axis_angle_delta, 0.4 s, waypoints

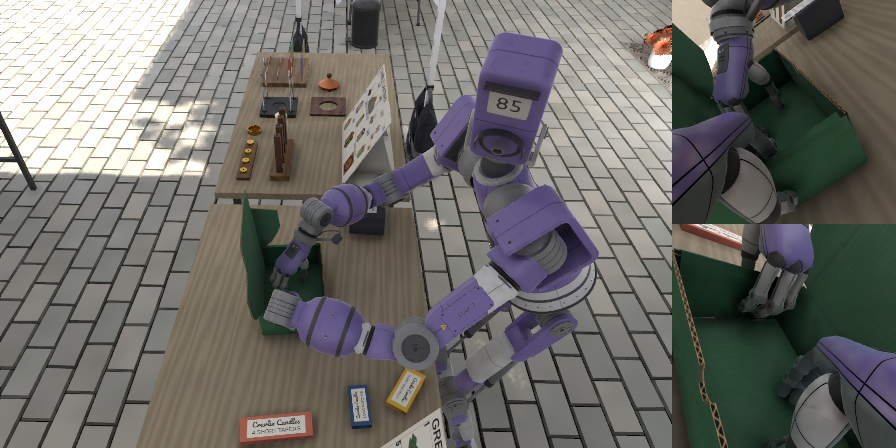R 540 -97 17, 0 -1 -100, 80 59 0, 45, tips 14 16 124, 20 76 125, 4 75 125, -13 77 122. L 555 51 37, 0 0 -100, 6 100 0, 4, tips 15 -39 122, 21 -58 124, 4 -58 124, -12 -59 120. Base. Camera 574 856 1108, -12 -73 -67, -99 14 1

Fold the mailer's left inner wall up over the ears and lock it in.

right position: -0.2 -0.1 1.7; rotation: 0.08 0.98 0.19 0.3; gripper: 3.8; thumb: 0.1 0.5 0.0; index: 0.0 -0.2 0.0; middle: 0.0 -0.1 0.0; ring: 0.0 0.0 0.0
left position: 0.1 0.0 -0.4; rotation: -0.18 0.92 0.35 0.2; gripper: 0.0; thumb: 0.3 -2.2 -0.9; index: -0.1 1.5 -0.6; middle: 0.0 0.9 -0.4; ring: 0.0 0.2 0.0
base: 0.0 0.0 0.0
